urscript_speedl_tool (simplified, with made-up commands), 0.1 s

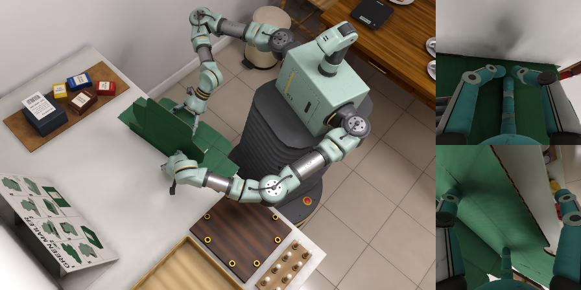R 31 1501 944, -39 82 -42, 92 30 -27, 142, tips 0 -82 147, 71 41 146, -72 36 147. L -4 1432 729, -19 81 55, -94 1 -33, 11, tips 0 14 147, 12 -7 146, -11 -6 146. Base. Camera 1489, 10 86 49, 99 -11 0

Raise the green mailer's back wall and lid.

right: speedl(in_tool([0.005, -0.002, 0.031, 0.34, -0.57, 0.00]), a=5)
right: rq_move(19)
right: set_thumb([0.000, 0.000, 0.000])
right: set_index([0.000, 0.000, 0.000])
right: set_middle([0.000, 0.000, 0.000])
left: speedl(in_tool([-0.033, -0.066, 0.049, 0.16, 0.34, -0.06]), a=5)
left: rq_move(233)
left: set_thumb([0.000, 0.000, 0.000])
left: set_index([0.000, 0.000, 0.000])
left: set_middle([0.000, 0.000, 0.000])
set_base([0.000, 0.000, 0.00])
